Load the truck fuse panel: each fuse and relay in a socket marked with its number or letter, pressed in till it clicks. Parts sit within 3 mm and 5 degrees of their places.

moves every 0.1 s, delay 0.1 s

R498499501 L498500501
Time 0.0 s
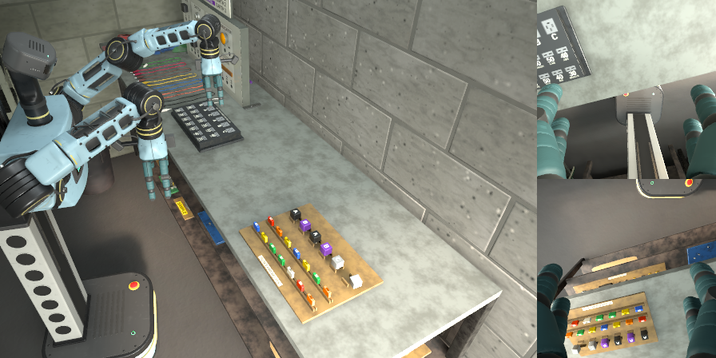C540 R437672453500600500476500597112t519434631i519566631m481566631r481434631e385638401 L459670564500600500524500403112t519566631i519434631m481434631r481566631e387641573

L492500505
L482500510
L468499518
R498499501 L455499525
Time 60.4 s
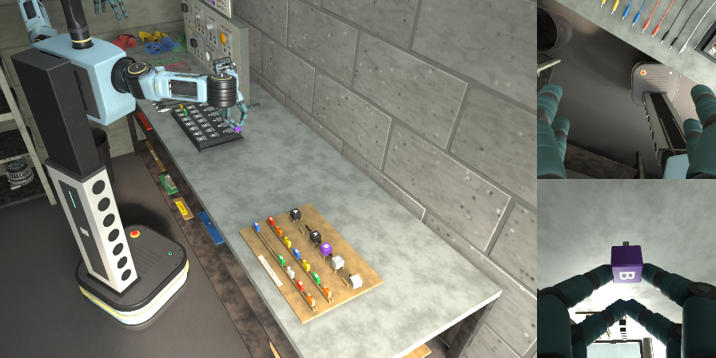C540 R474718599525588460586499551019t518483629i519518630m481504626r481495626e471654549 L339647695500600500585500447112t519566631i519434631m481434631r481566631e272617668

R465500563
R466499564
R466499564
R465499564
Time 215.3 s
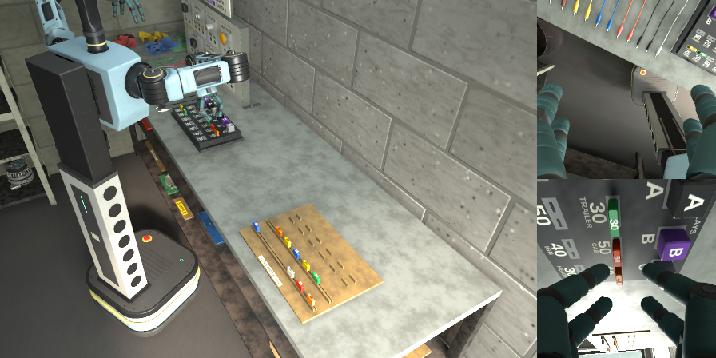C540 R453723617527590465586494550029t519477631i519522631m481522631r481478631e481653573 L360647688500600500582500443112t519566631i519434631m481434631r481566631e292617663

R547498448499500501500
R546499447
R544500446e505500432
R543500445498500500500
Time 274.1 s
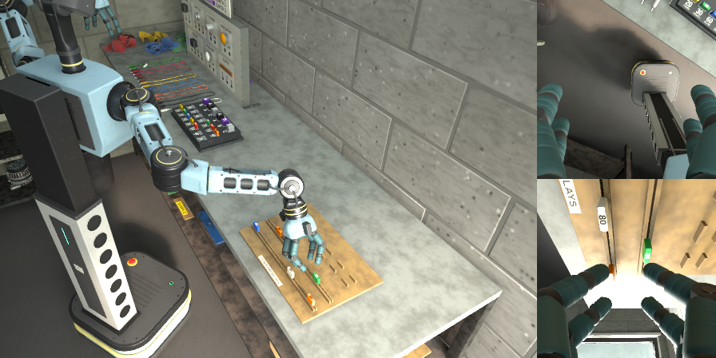C540 R535723424522590462586500551029t518477631i519523631m481522631r481477631e448666456 L345647649500600500587500450112t519566631i519434631m481434631r481566631e279617619

R509513457
R506516468
R503515480
R501512489
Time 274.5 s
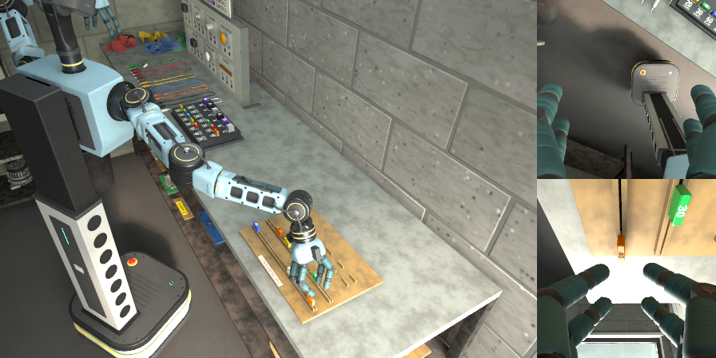C540 R538729411523590462586500551029t518477631i519523631m481522631r481477631e457668462 L345647649500600500587500450112t519566631i519434631m481434631r481566631e279617619

R500507495499501500500
hold
hold
hold
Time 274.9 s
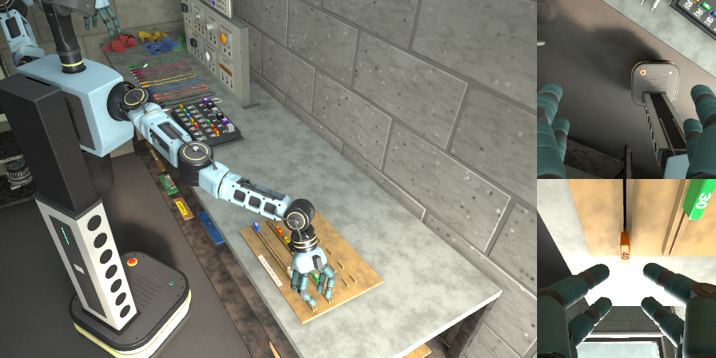C540 R539731409522589461586500550029t518477631i519523631m481522631r481477631e459669465 L345647649500600500587500450112t519566631i519434631m481434631r481566631e279617619

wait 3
R498499501
R497498501
hold
hold
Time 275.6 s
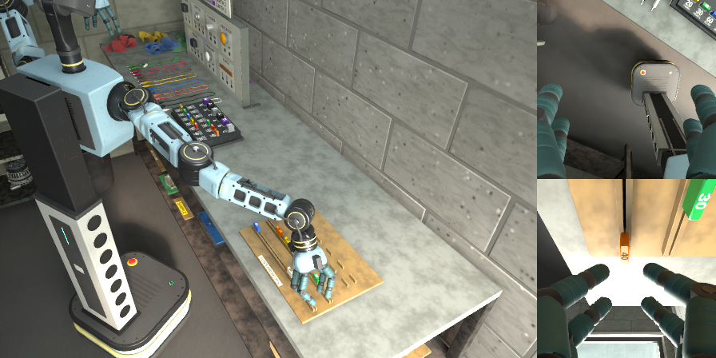C540 R538731409522589461587500550029t518477631i519523631m481522631r481477631e458669464 L345647649500600500587500450112t519566631i519434631m481434631r481566631e279617620

hold
hold
R499507501t500505500i500495500m500495500r500505500
R498513501500501499500
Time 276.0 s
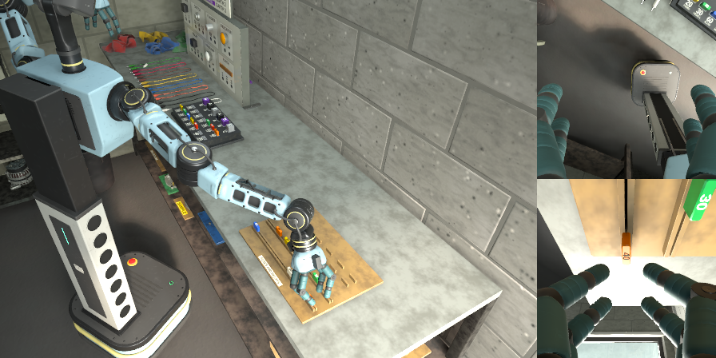C540 R538731409522589461587500550028t518478631i519522631m481522631r481478631e458669464 L345647649500600500587500450112t519566631i519434631m481434631r481566631e279617620

R498516500t500505500i500495500r500505500
R498513500t500505500i500495500m500495500r500505500
R499507500t500505500i500495500m500495500r500505500
Rt500505500i500495500r500505500
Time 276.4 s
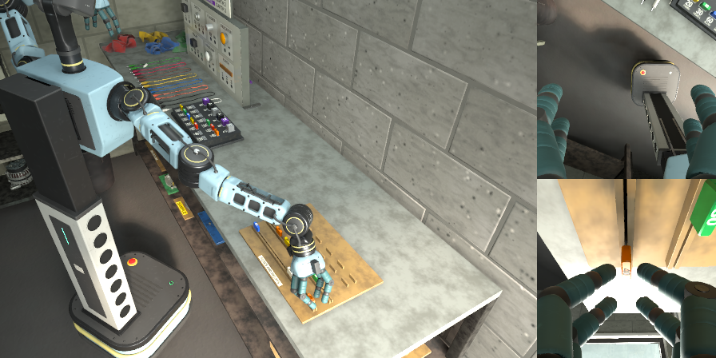C540 R538736409523589461587500549015t518485631i519516631m481516631r481484631e459671465 L345647649500600500587500450112t519566631i519434631m481434631r481566631e279617620

Rt501505500i500495500m500495500r500505500
Rt501505500i500495500m500495500r500505500
Rt500505500i500495500r500505500
Rt500499500i500499500m500495500r500505500
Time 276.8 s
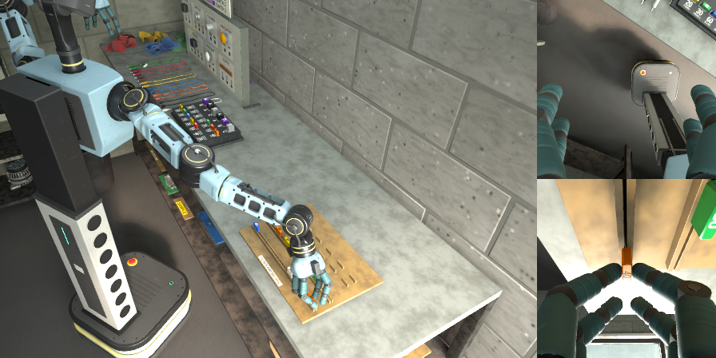C540 R538736409523589461587500549006t519490631i519512632m481510631r481490631e459671465 L345647649500600500587500450112t519566631i519434631m481434631r481566631e279617620

Rm500495500r500505500
Ri500500499r500505500
R499495500t500508497i500489495m500492496r500508496
R499489500t500520490i500471484m500475484r500525484
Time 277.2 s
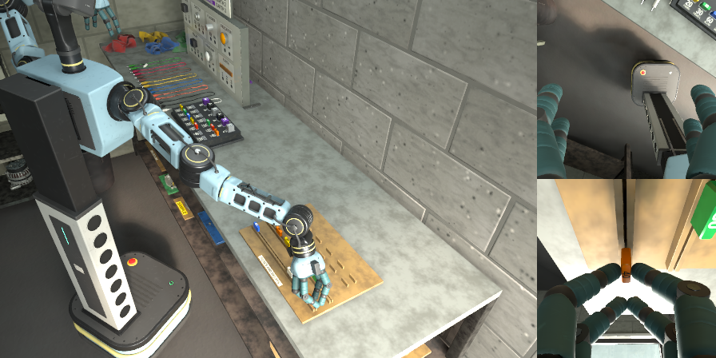C540 R538736409523589461587500549006t519489631i519511631m481507631r481494631e459671465 L345647649500600500587500450112t519566631i519434631m481434631r481566631e279617620

R498480500t500529482i500459469m500462468r500538468
R498474500t500531479i500457463m500460464r500540463
R498473500
R499477500t500529480r500539464
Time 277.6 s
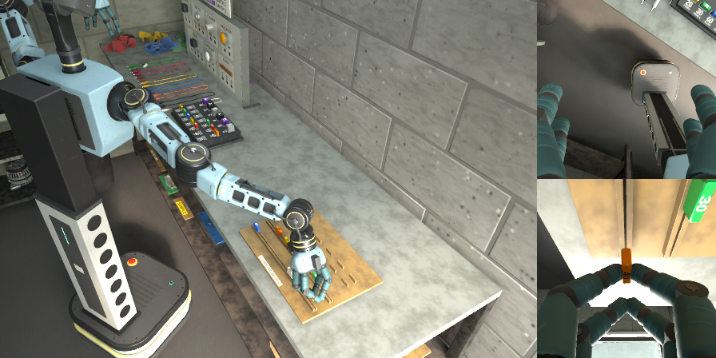C540 R538729409523589461587500549001t519491630i519509630m481505630r481496630e457668462 L345647649500600500587500450112t519566631i519434631m481434631r481566631e279617620

R499485499
hold
R499497500
hold
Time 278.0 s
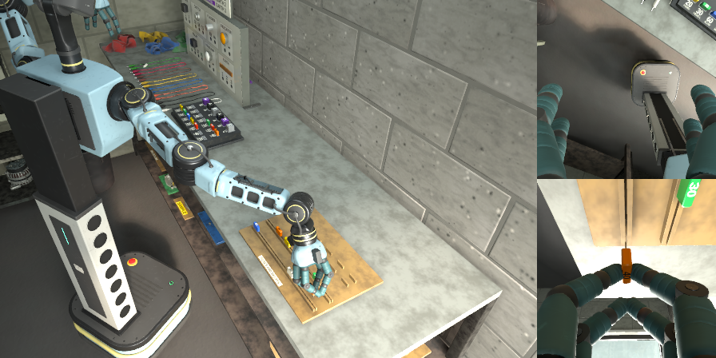C540 R538726409523589461587500549001t519492630i519509630m481505630r481496630e456667462 L345647649500600500587500450112t519566631i519434631m481434631r481566631e279617620

hold
hold
R497493506
R496487513
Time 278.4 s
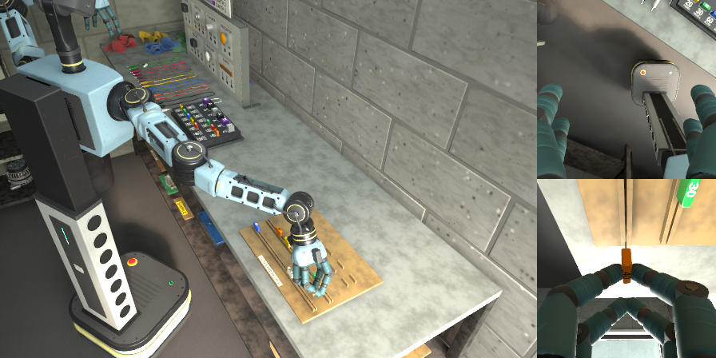C540 R538725409523589461587500549001t519492630i519509630m481505630r481496630e456667461 L345647649500600500587500450112t519566631i519434631m481434631r481566631e279617620

R492485526
R488486538
R484491551
R482494560
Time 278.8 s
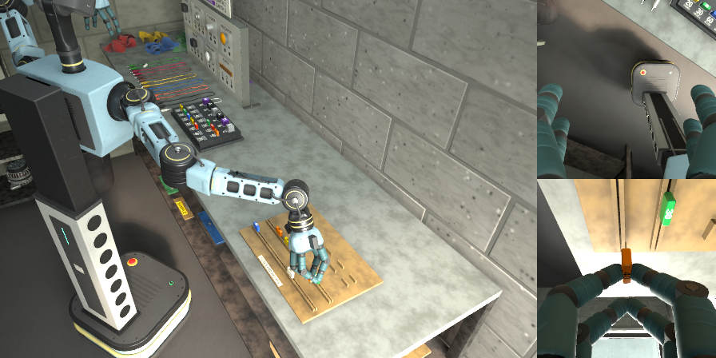C540 R535721420523589460587500549001t519492630i519509630m481505630r481496630e447664455 L345647649500600500587500450112t519566631i519434631m481434631r481566631e279617619

R480497565
R479499567
R478500567
R477500567502500500500e490501496
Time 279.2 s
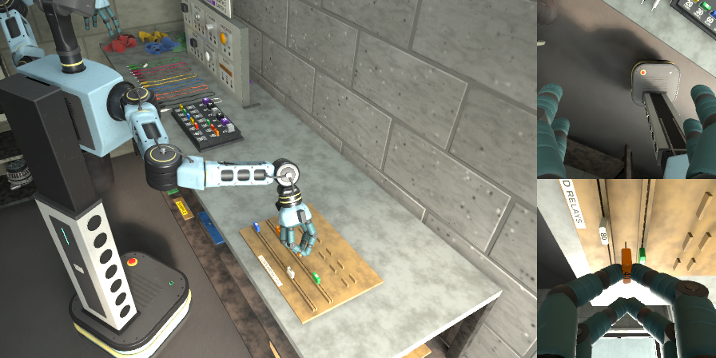C540 R529720442523589460587500549001t519492630i519509630m481505630r481496630e441663452 L345647649500600500587500450112t519566631i519434631m481434631r481566631e279617620

R476500567e495502498
R476500567e500502500
R475500566e505501502
R474500566e509503504
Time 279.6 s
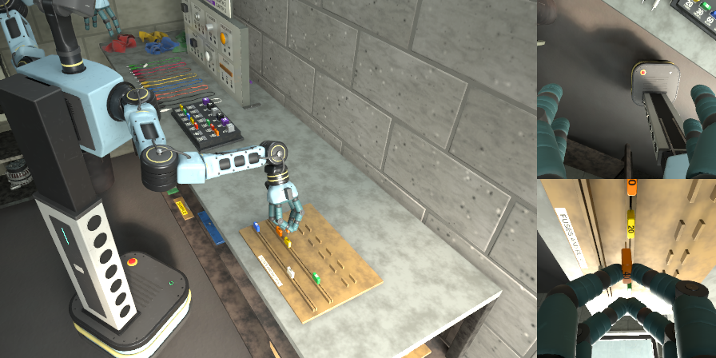C540 R521720465524589461587499550001t519492630i519509630m481505630r481496630e440663451 L345647649500600500587500450112t519566631i519434631m481434631r481566631e279617619

R473500565
R473500566
R472500565
R472500565501499500500e526501514
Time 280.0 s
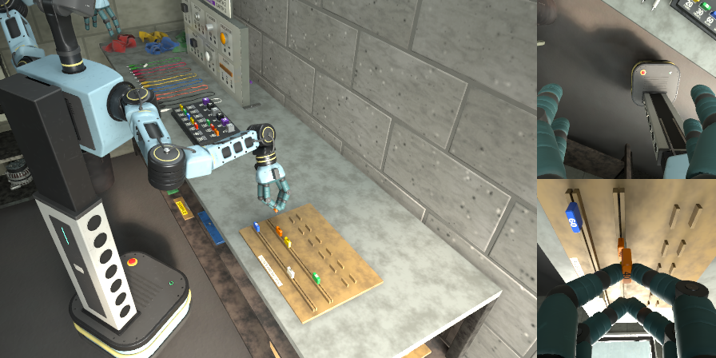C540 R512720486524589461587499550001t519492630i519509630m481505630r481496630e445663454 L345647649500600500587500450112t519566631i519434631m481434631r481566631e279617619

R471500564e528503516
R470499564
R469500563
R469499563
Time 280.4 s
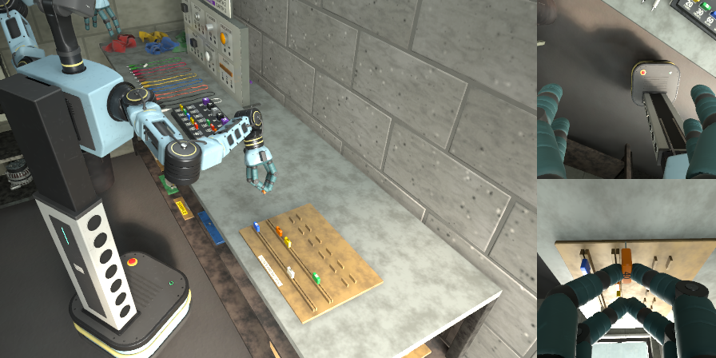C540 R502720508525589461586498550001t519492630i519509630m481505630r481496630e455664460 L345647649500600500587500450112t519566631i519434631m481434631r481566631e280618619

R468500563
R467499563
R466500562
R465499561
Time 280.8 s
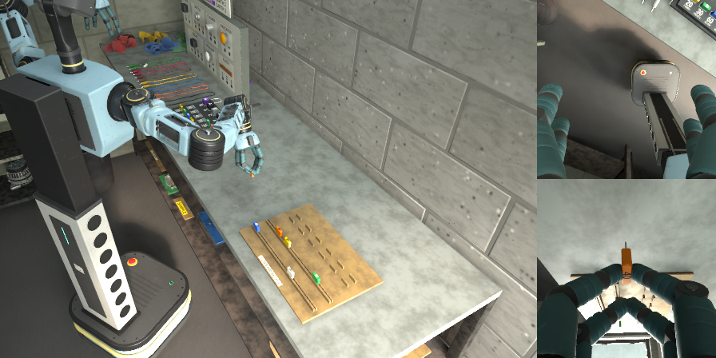C540 R491720529525589461586498550001t519492630i519509630m481505630r481496630e469661475 L345647649500600500587500450112t519566631i519434631m481434631r481566631e279618619

R464500561
R464499561e530487567
R463499561501500500500t500529481i500457462e523485571
R463499561e517484575
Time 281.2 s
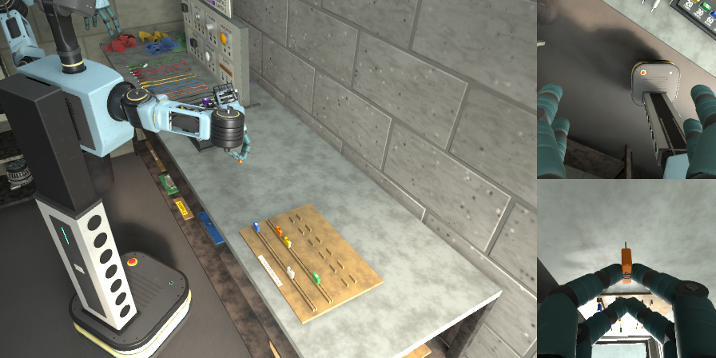C540 R480720549525589461586498550001t519492630i519509630m481505630r481496630e480657496 L345647649500600500587500450112t519566631i519434631m481434631r481566631e279617619

R462500560
R462499559
R460499559
R459499559502500500500
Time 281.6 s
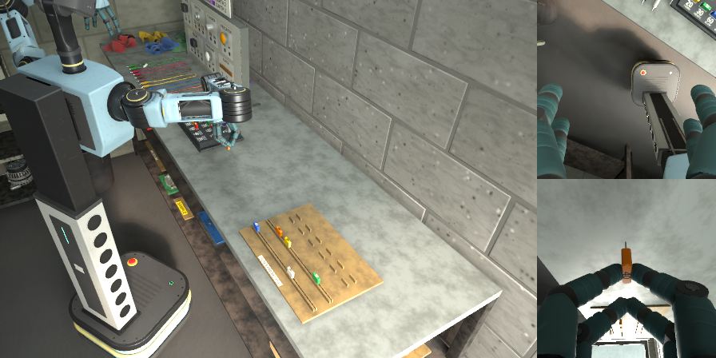C540 R467720569525589461586498550001t519492630i519509630m481505630r481496630e482653521 L345647649500600500587500450112t519566631i519434631m481434631r481566631e279618619

R459500558
R458500557e479499567
R458500556e474499564
R459500555
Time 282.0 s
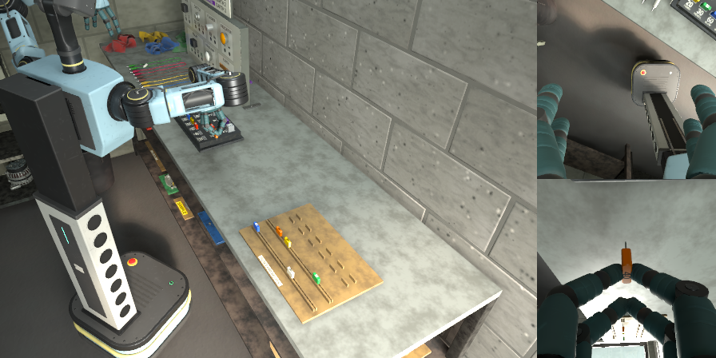C540 R453720588525589462586497550001t519492630i519509630m481505630r481496630e476653544 L345647649500600500587500450112t519566631i519434631m481434631r481566631e279617619

R462500550
R465501544
R471503536
R476505529
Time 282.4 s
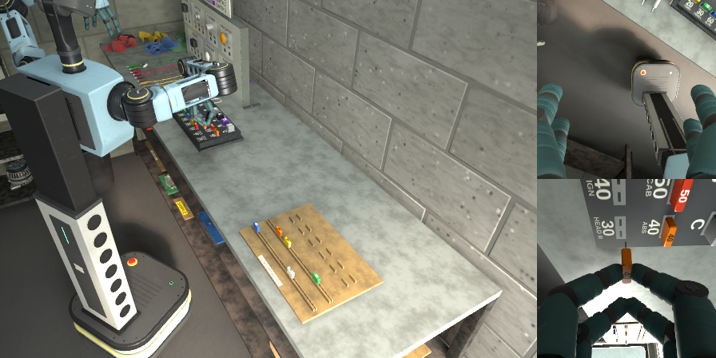C540 R441721603525589462586497550001t519492630i519509630m481505630r481496630e465655560 L345647650500600500587500450112t519566631i519434631m481434631r481566631e279618619

R484506520
R490506512
R495504506
hold
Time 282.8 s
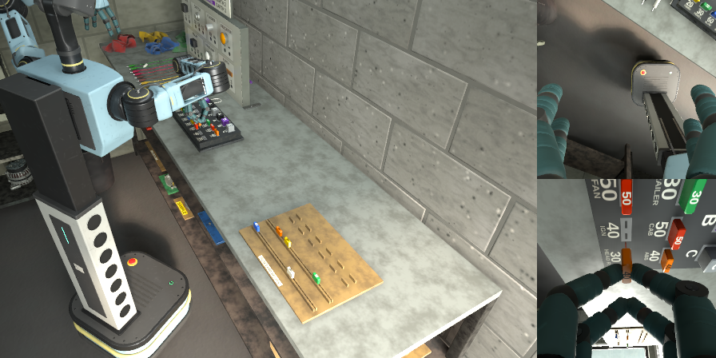C540 R437723609525589462586497550001t519492630i519509630m481505630r481496630e460656565 L344647650500600500587500450112t519566631i519434631m481434631r481566631e279618619

hold
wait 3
R502500498
hold
R502500497
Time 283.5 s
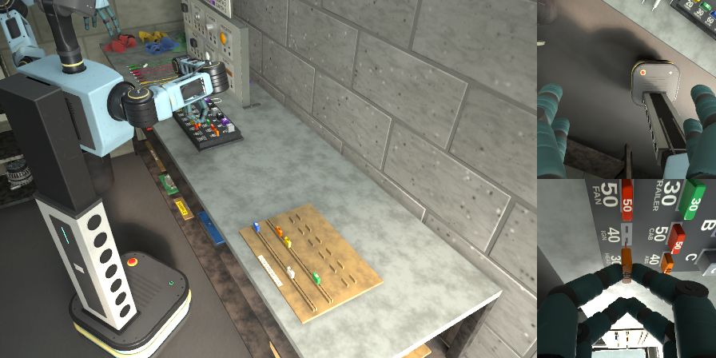C540 R437723609525589463586497550001t519492630i519509630m481505630r481496630e461657565 L345647650500600500587500450112t519566631i519434631m481434631r481566631e279618619

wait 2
R500500499
hold
R500501499
R500505498
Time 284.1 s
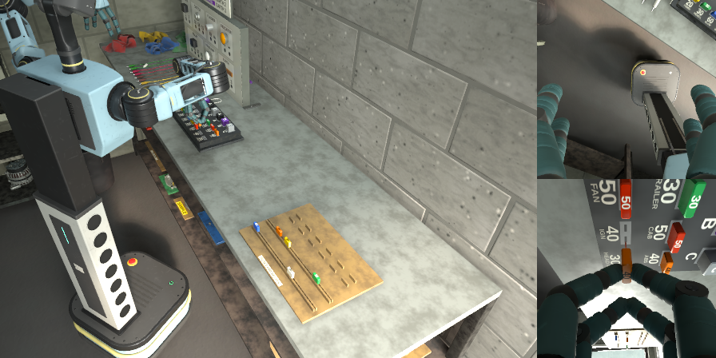C540 R437723609525589463586497550001t519492630i519509630m481505630r481496630e461657565 L345647650500600500587500450112t519566631i519434631m481434631r481566631e279618619

R501510498501499500500
R501514498
R501515499t500528482i500457461
R500513499
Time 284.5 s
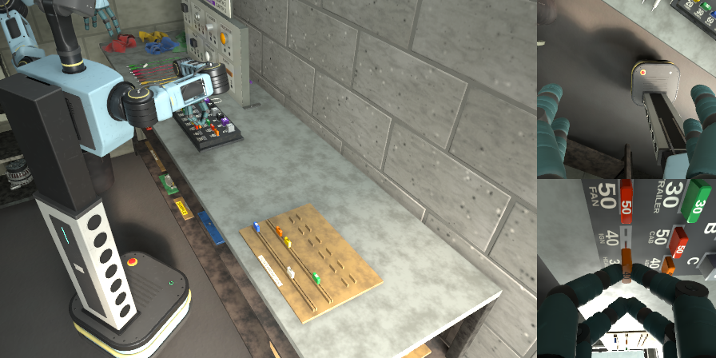C540 R437727609525589463586497551001t519492630i519509630m481505630r481496630e461659565 L345647650500600500587500450112t519566631i519434631m481434631r481566631e279618619

R500510499
R500508499
R500507499
R500508499e497502503
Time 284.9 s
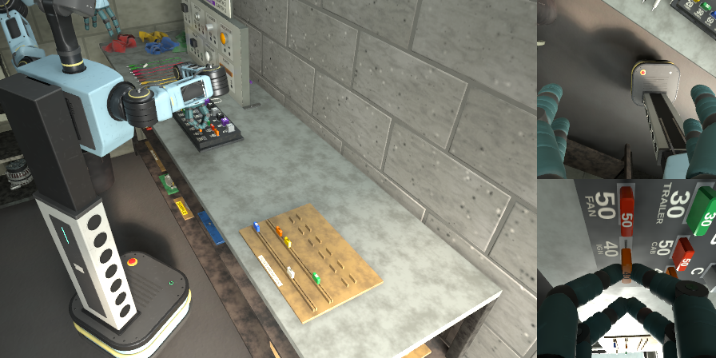C540 R437730609526589463586496551001t519491630i519509630m481505630r481496630e460660565 L345647650500600500587500450112t519566631i519434631m481434631r481566631e279618619

R500509498e497500503
Re498501502
hold
hold
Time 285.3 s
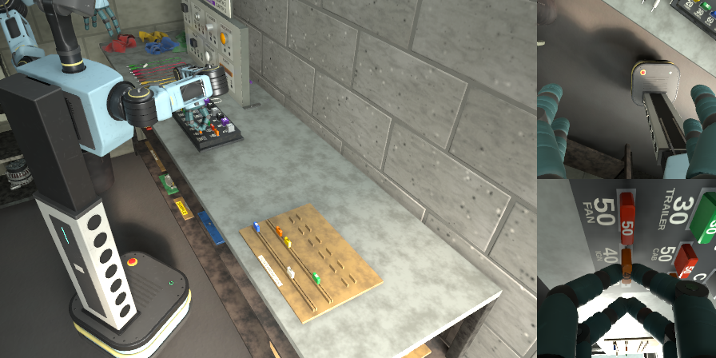C540 R437732609526590464586496551001t519492630i519509630m481505630r481496630e460660565 L344647649500600500587500450112t519566631i519434631m481434631r481566631e279618619

hold
hold
hold
R500505498
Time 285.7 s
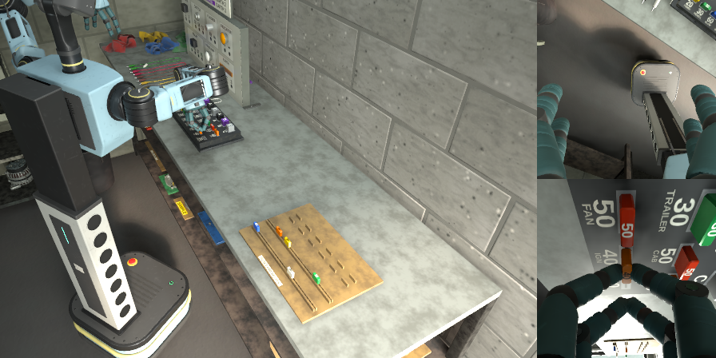C540 R437732609525590464586496551001t519491630i519509630m481505630r481496630e460660565 L345647650500600500587500450112t519566631i519434631m481434631r481566631e279618619

R501508499
R501510498
R501512497
R501513497t500529480i500458464
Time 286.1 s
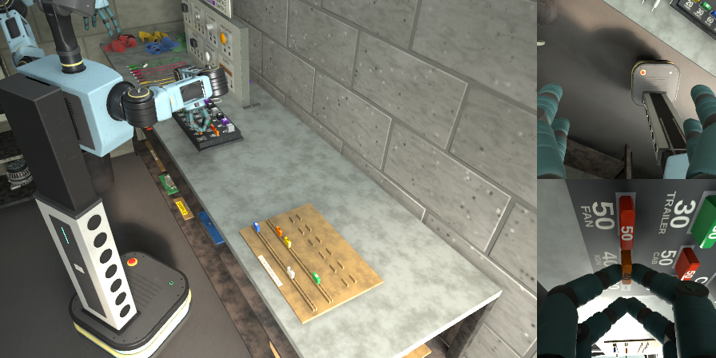C540 R437733609525590464586496551001t518492630i519509630m481505630r481496630e460661565 L344647649500600500587500450112t519566631i519434631m481434631r481566631e279618619

R501512497
R501508498
R501503498
R501500499
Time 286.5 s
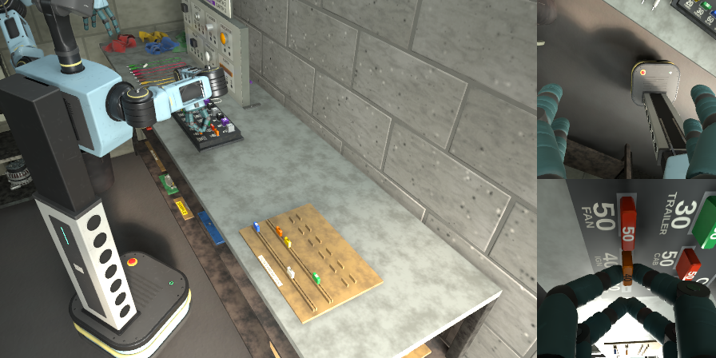C540 R437733609525590465586496551001t518492629i519509630m481505630r481496630e460661565 L344647649500600500587500450112t519566631i519434631m481434631r481566631e279618619

R500498499
R500498499499500499500
hold
hold
